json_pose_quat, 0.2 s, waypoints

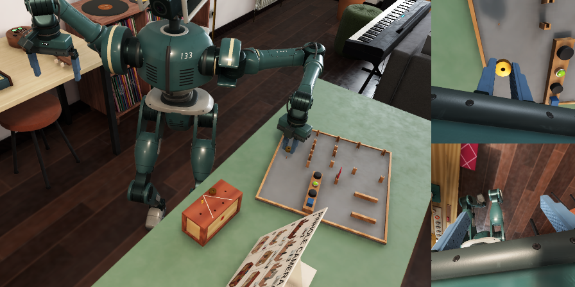R 393 -276 395, 0 0 -100, 0 -100 0, 110. L 255 469 104, -1 0 -100, 57 82 0, 22. Base. Camera 1289 248 976, -76 -4 -65, -11 99 7
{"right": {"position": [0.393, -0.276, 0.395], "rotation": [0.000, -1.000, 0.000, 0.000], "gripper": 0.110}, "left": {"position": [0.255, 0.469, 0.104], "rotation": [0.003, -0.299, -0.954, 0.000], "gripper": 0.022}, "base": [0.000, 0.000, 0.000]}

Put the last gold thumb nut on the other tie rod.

{"left": {"position": [0.295, 0.430, 0.111], "rotation": [0.003, -0.258, -0.966, 0.000], "gripper": 0.000}}
